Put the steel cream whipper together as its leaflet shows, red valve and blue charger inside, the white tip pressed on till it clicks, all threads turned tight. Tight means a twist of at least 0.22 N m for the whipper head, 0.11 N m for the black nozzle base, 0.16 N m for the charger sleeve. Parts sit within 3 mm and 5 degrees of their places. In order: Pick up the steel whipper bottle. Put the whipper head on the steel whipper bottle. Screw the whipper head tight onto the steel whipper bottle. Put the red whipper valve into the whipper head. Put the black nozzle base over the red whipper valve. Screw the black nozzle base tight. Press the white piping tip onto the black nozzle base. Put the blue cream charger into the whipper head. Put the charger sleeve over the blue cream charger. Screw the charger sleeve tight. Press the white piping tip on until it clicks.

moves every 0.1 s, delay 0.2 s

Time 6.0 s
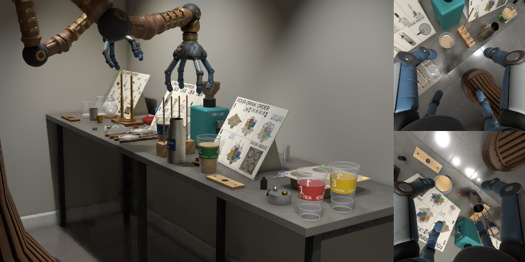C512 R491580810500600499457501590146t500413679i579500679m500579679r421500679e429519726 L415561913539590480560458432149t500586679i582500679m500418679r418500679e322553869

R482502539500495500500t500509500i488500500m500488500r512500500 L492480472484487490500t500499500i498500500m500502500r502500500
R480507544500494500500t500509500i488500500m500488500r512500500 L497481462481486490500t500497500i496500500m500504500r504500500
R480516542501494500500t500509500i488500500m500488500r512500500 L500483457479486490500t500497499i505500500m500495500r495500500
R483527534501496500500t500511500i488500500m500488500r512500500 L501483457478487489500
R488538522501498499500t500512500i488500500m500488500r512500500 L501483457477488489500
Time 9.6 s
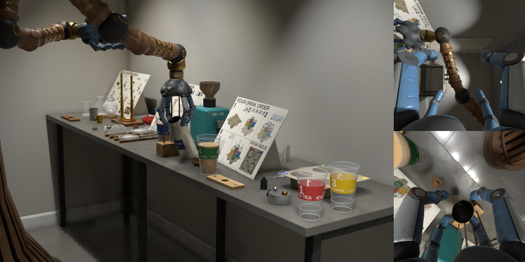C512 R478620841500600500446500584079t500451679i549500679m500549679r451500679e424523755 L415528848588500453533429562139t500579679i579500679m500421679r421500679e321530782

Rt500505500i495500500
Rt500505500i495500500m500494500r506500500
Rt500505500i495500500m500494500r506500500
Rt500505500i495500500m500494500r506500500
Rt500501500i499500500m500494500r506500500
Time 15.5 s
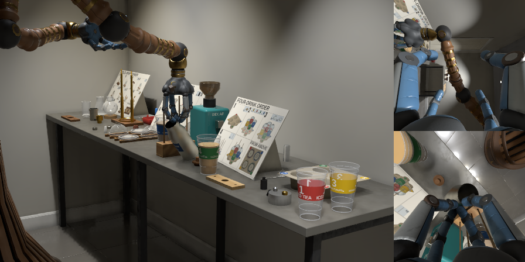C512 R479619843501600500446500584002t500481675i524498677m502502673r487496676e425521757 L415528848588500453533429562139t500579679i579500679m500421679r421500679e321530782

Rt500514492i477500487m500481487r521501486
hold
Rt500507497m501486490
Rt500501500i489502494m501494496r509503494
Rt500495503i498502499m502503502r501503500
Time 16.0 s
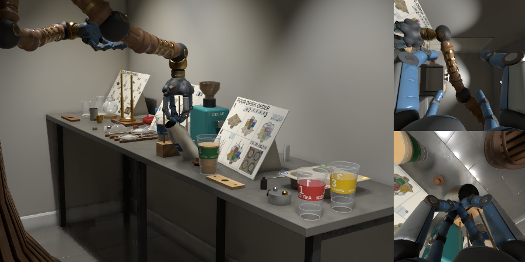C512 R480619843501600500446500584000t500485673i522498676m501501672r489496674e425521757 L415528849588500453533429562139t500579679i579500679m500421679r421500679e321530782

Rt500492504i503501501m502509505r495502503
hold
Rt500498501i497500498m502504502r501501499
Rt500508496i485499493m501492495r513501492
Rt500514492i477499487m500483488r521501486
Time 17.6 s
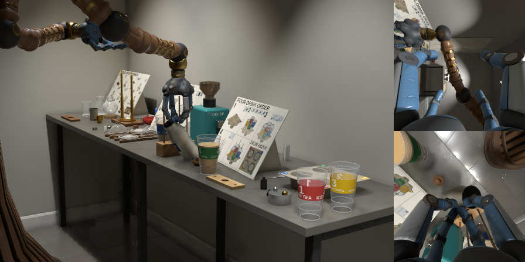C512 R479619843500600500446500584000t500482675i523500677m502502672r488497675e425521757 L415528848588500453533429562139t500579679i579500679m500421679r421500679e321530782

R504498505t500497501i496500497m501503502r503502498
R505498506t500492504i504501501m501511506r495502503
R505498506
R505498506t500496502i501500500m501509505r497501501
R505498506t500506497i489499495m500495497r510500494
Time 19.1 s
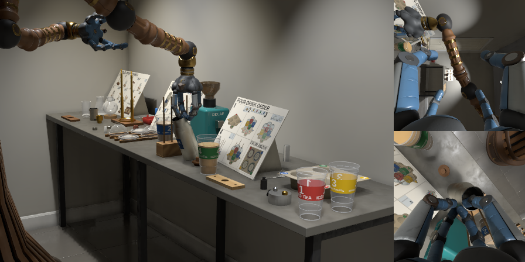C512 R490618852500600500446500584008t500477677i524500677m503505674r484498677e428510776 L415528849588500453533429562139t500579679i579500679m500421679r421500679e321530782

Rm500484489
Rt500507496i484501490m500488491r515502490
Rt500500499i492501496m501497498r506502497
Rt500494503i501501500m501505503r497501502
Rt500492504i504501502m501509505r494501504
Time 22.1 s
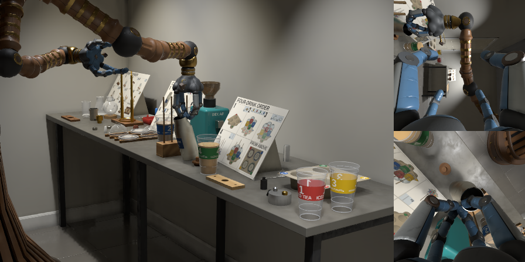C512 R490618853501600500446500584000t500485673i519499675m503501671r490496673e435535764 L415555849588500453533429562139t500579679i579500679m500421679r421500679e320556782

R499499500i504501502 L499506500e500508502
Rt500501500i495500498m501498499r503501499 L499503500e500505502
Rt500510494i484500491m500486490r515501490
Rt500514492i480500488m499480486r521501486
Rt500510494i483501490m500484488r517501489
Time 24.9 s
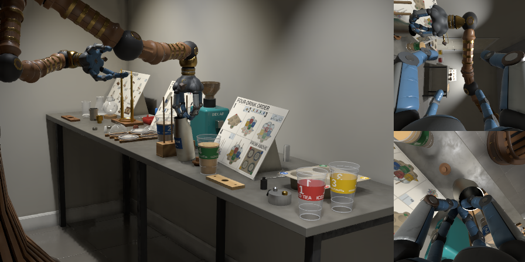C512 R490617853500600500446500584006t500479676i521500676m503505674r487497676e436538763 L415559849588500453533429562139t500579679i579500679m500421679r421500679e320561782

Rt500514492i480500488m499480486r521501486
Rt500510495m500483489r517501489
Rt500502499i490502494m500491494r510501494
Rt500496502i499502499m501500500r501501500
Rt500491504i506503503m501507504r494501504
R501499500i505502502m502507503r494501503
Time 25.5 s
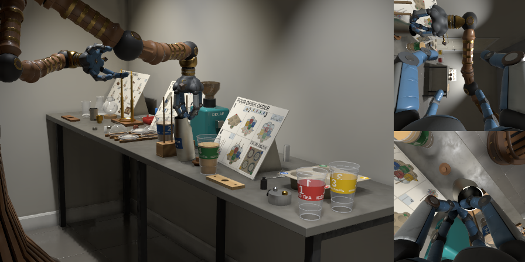C512 R490618853500600500446500584000t500485673i518497674m502502673r489496674e436538763 L415559849588500453533429562139t500579679i579500679m500421679r421500679e320561782

R504500503t500498501i500501500m501502500r499501500
R506501504t500508496i488500494m500489493r512501493
R506500505t500515492i480500488m499480486r521501486
R506501505m499482488r519501488
R506500504t500505497i487501492m500488492r512502492
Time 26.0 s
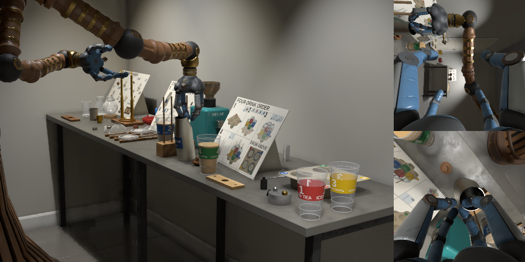C512 R492618854500600500446500584006t500479676i521500676m503505674r487497675e436536766 L415559849588500453533429562139t500579679i579500679m500421679r421500679e320561782

R506500504t500498501i497502498m500498499r504502498
R506500504t500492504i506502503m501506504r495501503
R505499503t500492504i506502503m501507504r494501503
Rt500497502i500501501m501502501r499501501
R499500500t500507496i489500494m500490493r511501493
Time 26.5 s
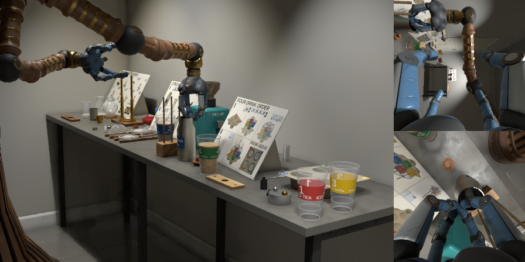C512 R496619856500600500446500584002t500482675i520499675m503503673r488496674e437533771 L415559849588500453533429562139t500579679i579500679m500421679r421500679e320561782

Rt500514492i480500488m500480486r521501487
Rm499482487
R499498499t500505498i488501493m500488492r512502493
Rt500498501i497502498m500497498r503502498
Rt500492504i505502503m500506503r494501503
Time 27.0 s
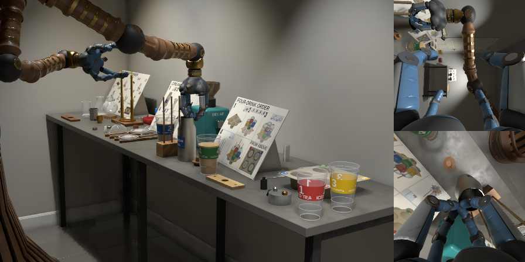C512 R497620857500600500446500584000t500485673i518498674m503502672r490496673e437532772 L415559849588500453533429562139t500579679i579500679m500421679r421500679e320561782

Rt500492504i506502503m501506504
Rm501505503r495501503
Rt500501500i498500499m500498499r503501499
Rt500502499i497500499m500501499r501501499
Rt500499500i500500501m499512502r494501501
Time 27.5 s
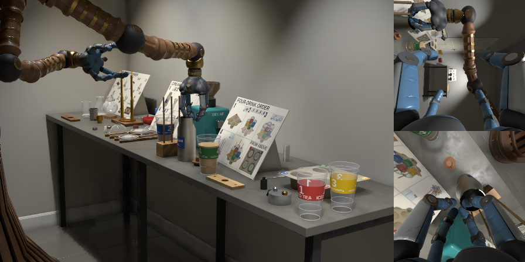C512 R497619857500600500446500584011t500477678i523500677m503507676r485497676e437532772 L415559849588500453533429562139t500579679i579500679m500421679r421500679e320561782

Rt500495502i505500503m499521504r486501504
Rm499521504
Rm499515502r491501502
R499498500m499505500r497501500
R499492500
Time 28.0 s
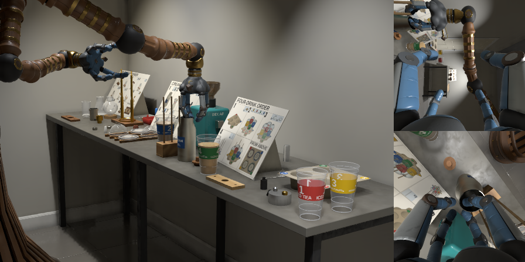C512 R497619857500600500446500584029t500474678i525500679m501523678r476499679e437532772 L415559849588500453533429562139t500579679i579500679m500421679r421500679e320561782

R499485499m500498500
R498482498m499498500
R496483498t500497500i504500500m499502500r497501500
R493483496t500491500i509500500m499508500r492501500
R490483494t500486500i514500500m500514500r487500500
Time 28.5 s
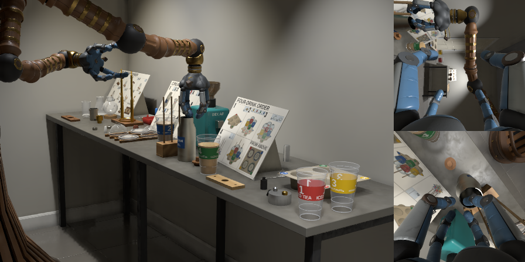C512 R497614856501600500446500584035t500473679i526500679m501528679r473499679e438532770 L415559849588500453533429562139t500579679i579500679m500421679r421500679e320561782

R487484492t500483500i517500500m500517501r483500501
R487485492t500486500i516500500m500515501r485500501
R487486493r490500500
R489488494m500505500
R493493496i502500500
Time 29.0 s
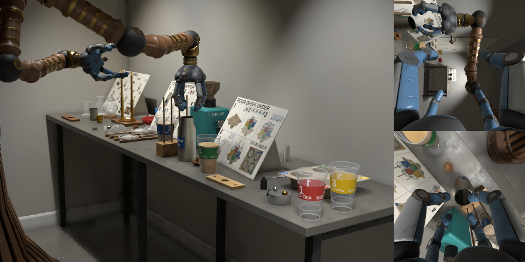C512 R492606853501600500446500584069t500455679i543500679m500544679r456500679e438535763 L415559849588500453533429562139t500579679i579500679m500421679r421500679e320561782

Rr499500500
hold
hold
hold
hold
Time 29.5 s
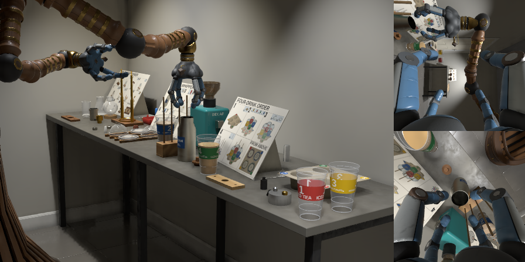C512 R489603852500600500446500584078t500452679i549500679m500549679r452500679e438536760 L415559849588500453533429562139t500579679i579500679m500421679r421500679e320561782

hold
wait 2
R498513500
R498526500e496504503
R498529500
R500524500
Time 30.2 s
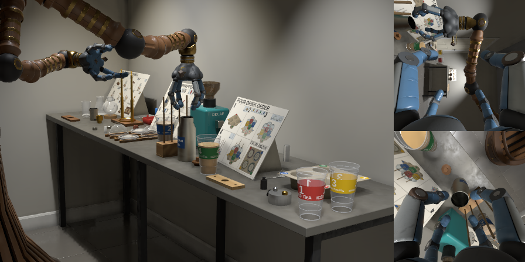C512 R489607852500600500446500584078t500452679i549500679m500549679r452500679e438536760 L415559849588500453533429562139t500579679i579500679m500421679r421500679e320561782

R499521500
R499517500
R498509500
hold
R499499500
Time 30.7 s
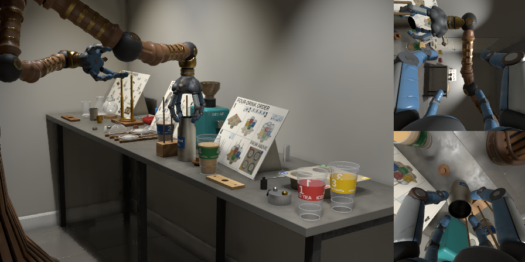C512 R489619852500600500446500584078t500452679i549500679m500549679r452500679e435539763 L415559849588500453533429562139t500579679i579500679m500421679r421500679e320561782

Rt500503500i497500500m500497500r503500500
Rt500505500i495500500m500494500r505500500
Rt500505500
Rt500505500i495500500m500494500r505500500
Rt500505500i495500500m500494500r505500500
Rt500505500i495500500m500494500r505500500
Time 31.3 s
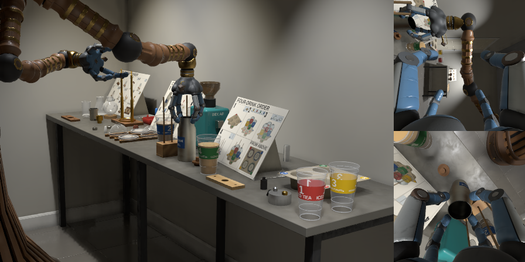C512 R489619852500600500446500584068t500456679i545500679m500544679r456500679e435539762 L415559849588500453533429562139t500579679i579500679m500421679r421500679e320561782

Rt500505500i495500500m500494500r505500500
Rt500505500i495500500m500494500r505500500
Rt500505500i495500500m500499499r505500500
Rt500501500i498500500r505500500
Rt500504498i494500498m500492497r505500498
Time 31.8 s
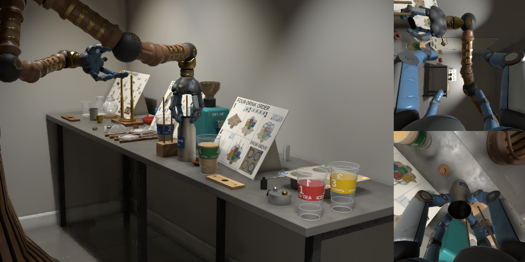C512 R489619852500600500446500584056t500463679i539500679m500538680r462500679e435539762 L415559849588500453533429562139t500579679i579500679m500421679r421500679e320561782

Rt500511495i484500493m500481493r515500493
Rt500518492i475500488m500472488r524500488
Rt500519491i473500487m500471486r526500487
Rm501472487
hold
Ri475500488
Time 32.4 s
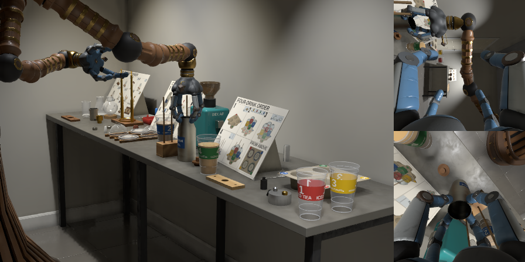C512 R489619852500600500446500584051t500465679i536500678m500536679r465500678e435539763 L415559849588500453533429562139t500579679i579500679m500421679r421500679e320561782

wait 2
R499477499
R498456499
R499442500
R499441500e514480497
R499440500e515477499
R499441500e514477501
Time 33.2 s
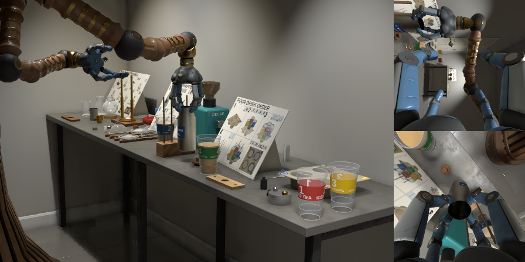C512 R488605852501600500446500584051t500465678i536500678m500536679r465500678e438537760 L415559849588500453533429562139t500579679i579500679m500421679r421500679e320561782

R499441500e513476503
R499441500e513474503
R498441500e518463499
R498441499e523451494
R494441498e524443491
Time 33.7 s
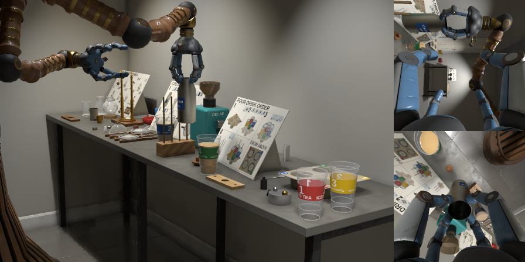C512 R488574852501600500446500584051t500465678i536500678m500536679r465500678e445525759 L415559849588500453533429562139t500579679i579500679m500421679r421500679e320561782

R487442496e521443487
R477447493e517446483
R466454490e514448481
R456465488500500501500e510453477
R450475486e507458475
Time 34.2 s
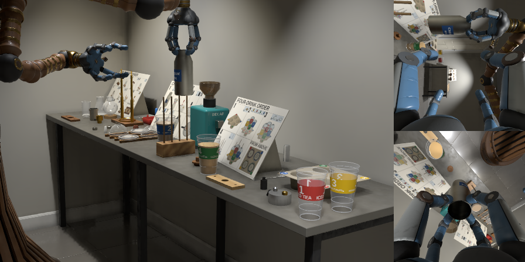C512 R483545850502600500446501584051t500465678i536500678m500536679r465500678e456498752 L415559849588500453533429562139t500579679i579500679m500421679r421500679e320561782

R447485485e504473480
R446491485e502481485
R445494485r525502488e501481487
R446495485e501487489 Le501502501
R454497487e500498495
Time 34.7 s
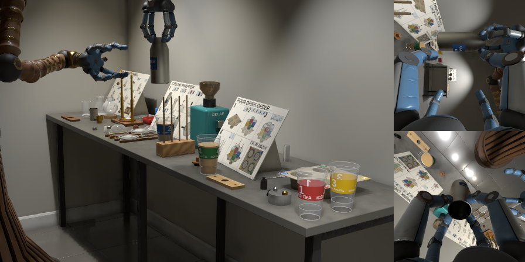C512 R457534843502600501446501584051t500465678i536500678m500536679r465500678e460480740 L415559848588500453533429562139t500579679i579500679m500421679r421500679e320561782

R465497490e500502498 Le501505501
R481496495e500499499
hold
hold
hold
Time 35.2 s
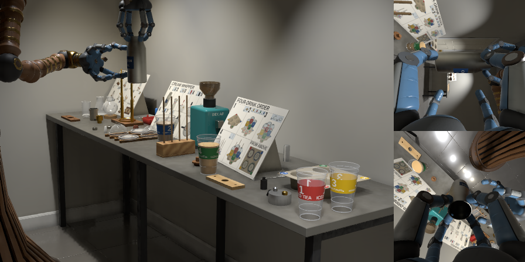C512 R436533837501600500446500584051t500465678i536500678m500536679r465500678e460476737 L414559848588500453533429562139t500579679i579500679m500421679r421500679e321561782

hold
hold
R497498501
hold
R498498501
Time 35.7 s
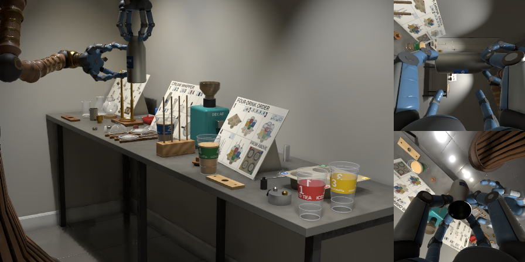C512 R437533837501600500446500584051t500465678i536500678m500536679r465500678e460476737 L415559848588500453533429562139t500579679i579500679m500421679r421500679e321561782

hold
hold
L512500493
L524501486
L528500483
L527500484
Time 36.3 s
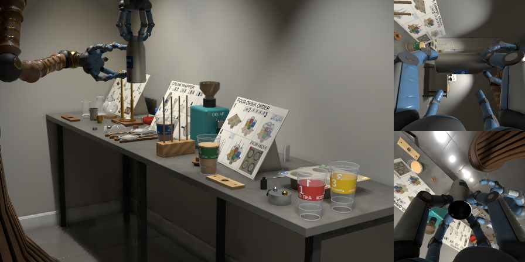C512 R436533837501600500446500584051t500465678i536500678m500536679r465500678e460476737 L417559848588500453533429562139t500579679i579500679m500421679r421500679e320560782

L525499486e506496495
L524499486e508496495
L525499487
L525499486t500497500i498500500m500502500r502500500
L523499487t500491500i492500500m500508500r508500500
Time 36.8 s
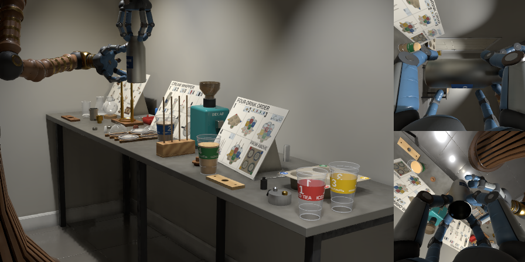C512 R436533837501600500446500584051t500465678i536500678m500536679r465500678e460476737 L432560839588500453533429562139t500579679i579500679m500421679r421500679e322559780

L521499488t500488500i489500500m500511500r511500500
L518500490t500488500i488500500m500512500r512500500
L514499492t500489500i488500500m500512500r512500500
Rm501473488 L508499495t500489500i488500500m500512500r512500500
Lt500488500i488500500m500512500r512500500
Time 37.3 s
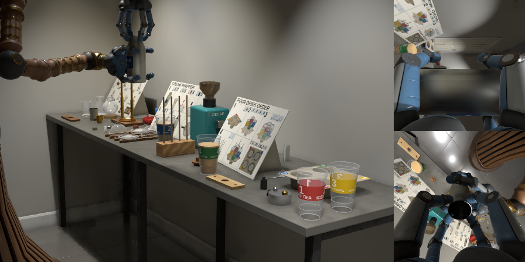C512 R436533837501600500446500584051t500465678i536500678m500536679r465500678e460476737 L445560832588500453533429562118t500568679i570500679m500430679r430500679e324558779

Lt500488500i488500500m500512500r512500500
Lt500488500i487500500m500513500r513500500
Lt500488500i487500500m500513500r513500500
Lt500488500i487500500m500513500r513500500
Lt500488500i487500500m500513500r513500500
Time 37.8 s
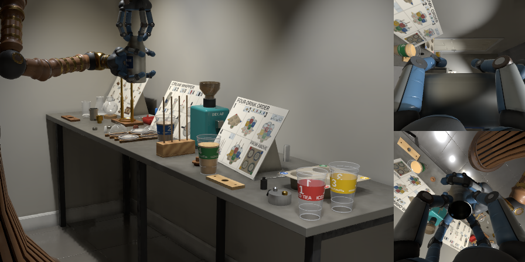C512 R436533837501600500446500584051t500466678i536500678m500536679r465500678e460476737 L447560831588500453533429562083t500550679i552500679m500448679r448500679e325557779

Lt500502500i487500500m500513500r513500500
Li487500499m500499499r500500499
Lt500492497i493499497m501508497r508501497
Lt500478492i481498490m503519490r519502490
Lt500470487i471498483m503533483r533502483
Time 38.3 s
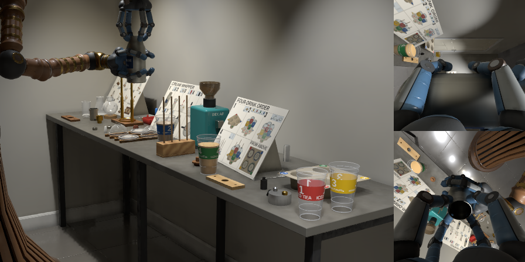C512 R436533837500600500446500584051t500466678i536500678m500536679r465500678e460476737 L447560831588500453533429562062t500544679i537502680m498462680r462499680e325557779

Lt500472487i471498483m503533482r531502483
Lt500476489i478497489m504525488r523505489
Li483494493m506518493r517508493
Li485493494m507516495r516510495
Lm508516494r516511494
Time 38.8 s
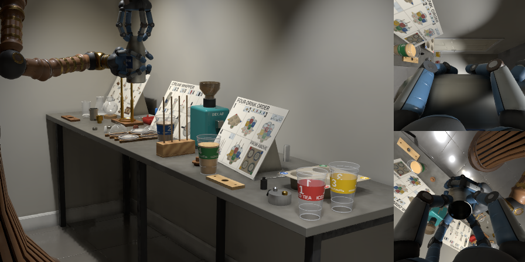C512 R436533837500600500446500584051t500466678i536500678m500536679r465500678e460476737 L448560831588500453533430563039t500534676i523505671m495476671r476496671e325557779

hold
Lt500477489i484492493m509518492r518513492
Ri474500487r525501487
Li484491493m510517493r518514492
hold
R499499501t500509497i486500495m501486495r513501495 Li484490493m511516493r517516492
Rt500499500i499500500m500499500r501500500
Ri501500500m500501500r499500500
Rt500499500i501500500m500501500r499500500 Lt499476488i484490493m512516494r517517492
R498499500t500498499i501500499m500501499r498500499
Ri501500499m500501499 Lt499476488i484489493m513516494r517519492
hold
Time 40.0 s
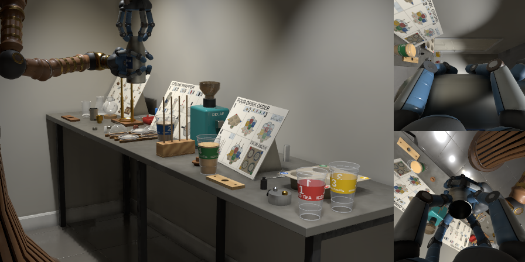C512 R436533837500600500446500584056t500464679i539501679m500539680r464500679e460476737 L448560831588500453533429562039t500534676i523504671m495475672r475497672e325557779

Rr499500500 Lt499476488m514516493r517520492
R498494501t500494501i505500500m500506500r494500501
R498483501t500488501i511500500m500513499r488500501 Lt499475487i484488493m515517493
R498476501t500483501i516500501m500517500r483500501
R498474500t500487500i513500500m500513500r486500500e500480499
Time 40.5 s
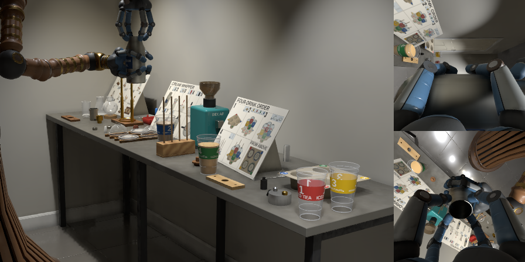C512 R436531837501600500446500584064t500459678i542501678m500542679r460500678e460475737 L447560831588500453533429562040t500534676i524504672m496474672r475498672e325557779

R498475501m500507500e499468498
R498479501t500497500m500502500e498469499 Lt499475487m516517492
R498485500e499484498
Re500497498
Lt499475487i484487493m517516493
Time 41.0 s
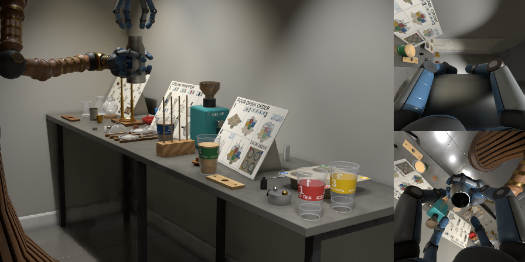C512 R436520837501600500446500584094t500444679i556501679m500557679r444500679e459463737 L447560831588500453533429562040t500534675i524504672m496474673r475498672e325557779

R499500501 Lt499475486
Lt499475486m518516493
Lt499475487
Lt499475487
Lt499475487
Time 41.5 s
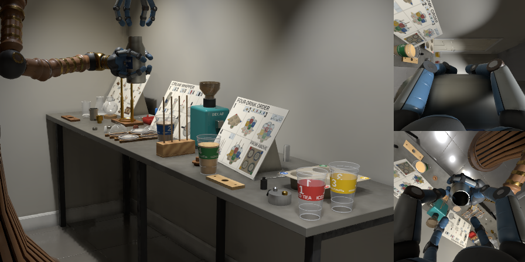C512 R436518837501600500446500584094t500443679i557501679m500557679r444500679e459462737 L447560831588500453533429562040t500533675i524504672m497474673r475498672e325557779

Lt499474486i484486493m519516492
Lt499474486
Lt499474486
Lt499474486
Lt499474486m520516492
Lt499474486 B504498503
Lt499474486i483485492r517520491 B512493509
Lt499474486 B521489515
Lt499474486 B528485520
Lt499474486r516520492 B535481525
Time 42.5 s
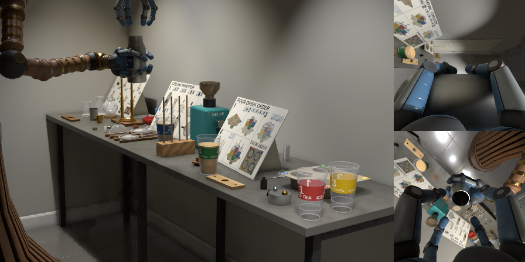C512 R438517839501600500444500583094t500443679i557501679m500557679r444500679e462462738 L449559833589499455531429563039t500533675i524503672m497474672r475498672e327557778

Lt499474486 B541478529
Lt499474486 B545477532
Lt499474486i484484492 B546476534
Lt499474486 B546476534
Lt499474486 B545477533
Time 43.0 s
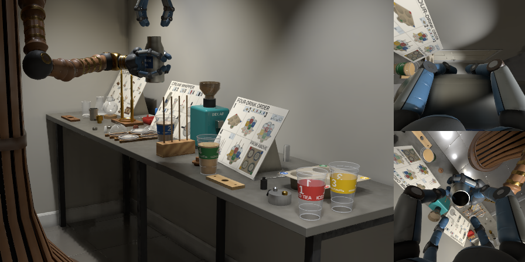C512 R457518848500600500436500577094t500443679i557501679m500557679r444500679e489462750 L469560843594500465525429566039t500533675i524503672m497474672r475498672e350557777

Lt499474486i484484493 B543478531
Lt499474486 B538480528
Lt499474486 B532483523
Lt499474486m520517492 B525487518
Lt499474486i483484492 B518491513
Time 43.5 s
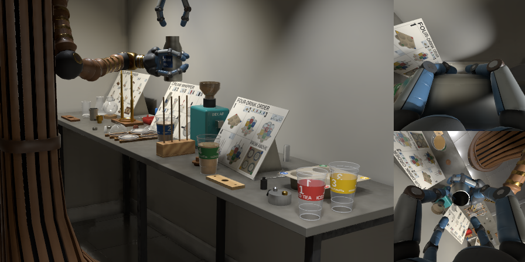C512 R475518861500600500427500569094t500443679i557501679m500557679r444500679e518462768 L487560858597500476517429568039t500533675i525503673m497474672r475498672e378557777

Lt499474486 B509495507
Lt499474486
Lt499474486
Lt499474486i483483492
Lt499474486
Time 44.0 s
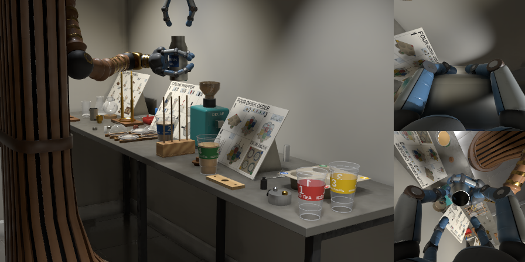C512 R479518865500600500425500566094t500443679i557501679m500557679r444500679e528462775 L491560862598500479515429569040t500533675i525503673m497474673r475498672e387557778

Lt499474486
Lt499474486
Lt499474486
Lt499474486
Lt499474486
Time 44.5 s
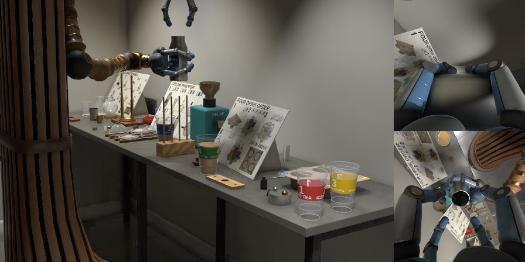C512 R479518865500600500425500567094t500443679i557501679m500557679r444500679e528462775 L492560862598500479515429569040t500533675i525503673m497474673r475498672e387557779

L498499500500500500500t499474486
R504500489500505500500 Lt499474486
R514500472500513500500 Lt499474486
R521499459500518500500e510502453 Lt499474486i484482492m520518491
R524499453500520500500e508499447 Lt499474486
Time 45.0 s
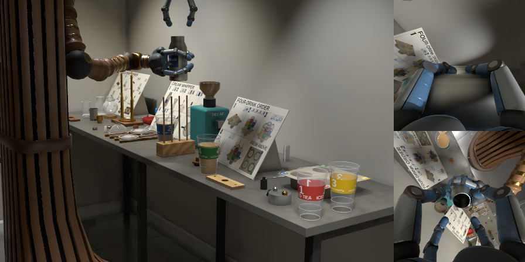C512 R481518861501600500429500571094t500443679i557501679m500557679r444500679e529462773 L491560862598499479514429569040t500533675i525503673m497474673r475498672e387557779

R524501452500521500500e506502443 Lt499474486
R524504453499521500500e503504444 Lt499474486
R524507454499521501500e499506445 Lt499474486
R523509455499521500500e497507443 Lt499474486
R523512455499521500500e494510444 Lt499474486
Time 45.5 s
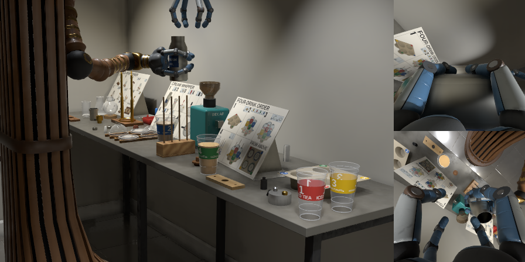C512 R496520833500600501465499594094t500443679i557501679m500557679r444500679e532464737 L492560862598499479514429569040t500533675i525503672m497474672r475498672e387557779

R523515456499521500500e491511445 Lt499474486
R523518456499521500500e488513448 Lt499474486
R523519457499521500500e485512450 Lt499474486e501503501
R522519458499521500500e482512451 Lt499474486e501504500
R522520458499521500500e481514453 Lt499474486
